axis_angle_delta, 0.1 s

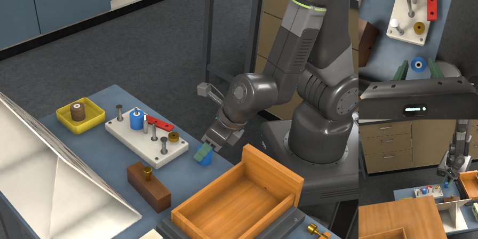R 364 16 892, 35 -27 -90, -61 -79 1, 51. Camera 586 826 1641, -15 -77 -62, -98 18 1

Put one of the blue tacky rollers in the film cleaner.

position: 0.0 0.0 -1.1; rotation: 0.80 -0.41 0.44 0.3
